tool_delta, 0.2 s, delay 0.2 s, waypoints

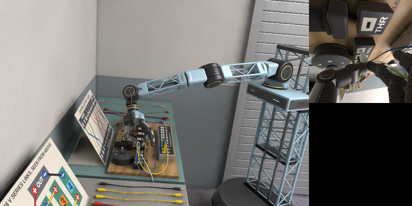R -33 701 1385, 20 75 -63, 98 -17 11, 0, tips 0 1 165, 30 81 178, 0 22 178, -30 80 178. Base. Camera 1612, 3 32 95, 100 -8 0

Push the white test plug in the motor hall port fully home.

R502499501t500512491i500500500m500481493r500501501 B499500500
